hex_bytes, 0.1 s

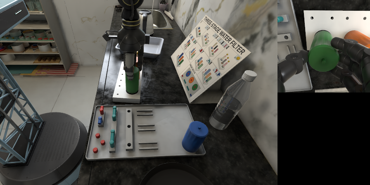R -17 368 526, 1 100 1, 11 -1 99, 55, tips 0 -40 176, 30 21 178, 0 38 178, -30 24 178. Base. Camera 516, 2 69 72, 100 -3 0

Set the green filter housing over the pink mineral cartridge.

8008068007F27EEA89BD4800800800800800800800800800800800800800800800
